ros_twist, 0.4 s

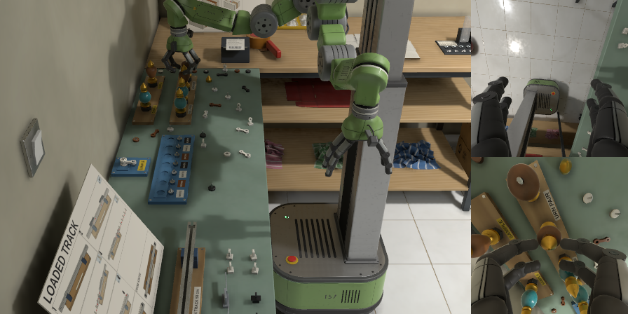R 555 -216 97, -1 0 -100, -91 41 1, 29, tips 19 -23 131, 18 23 131, -18 22 131, -18 -22 130. L 54 565 210, 0 0 -100, 100 7 0, 126, tips 18 74 147, 18 -74 147, -18 -74 147, -18 74 147. Base. Camera 348 1728 1016, 0 -83 -56, -100 0 -1

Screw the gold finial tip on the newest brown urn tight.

right_twist: {linear: {x: -0.037, y: -0.003, z: -0.001}, angular: {x: 0.00, y: -0.01, z: 2.25}}
right_gripper: {position: 0.029}
right_thumb: {thumb_x: 0.000, thumb_y: 0.000, thumb_z: 0.000}
right_index: {index_x: 0.000, index_y: 0.000, index_z: 0.000}
right_middle: {middle_x: 0.000, middle_y: 0.000, middle_z: 0.000}
right_ring: {ring_x: 0.000, ring_y: 0.000, ring_z: 0.000}
left_twist: {linear: {x: 0.000, y: 0.000, z: 0.000}, angular: {x: 0.00, y: 0.00, z: 0.00}}
left_gripper: {position: 0.126}
left_thumb: {thumb_x: 0.000, thumb_y: 0.000, thumb_z: 0.000}
left_index: {index_x: 0.000, index_y: 0.000, index_z: 0.000}
left_middle: {middle_x: 0.000, middle_y: 0.000, middle_z: 0.000}
left_ring: {ring_x: 0.000, ring_y: 0.000, ring_z: 0.000}
cmd_vel: {linear: {x: 0.000, y: 0.000}, angular: {z: 0.000}}
